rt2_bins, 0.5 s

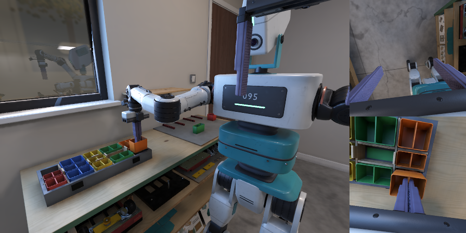R 298 -483 104, 0 -1 -100, -100 -1 0, 2. L 414 150 413, 0 0 -100, 0 -100 0, 128. Base. Camera 710 204 443, -68 -68 -26, -71 71 -2

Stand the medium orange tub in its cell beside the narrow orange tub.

0 128 128 100 128 128 128 255 128 128 128 128 128 128 0 128 128 128
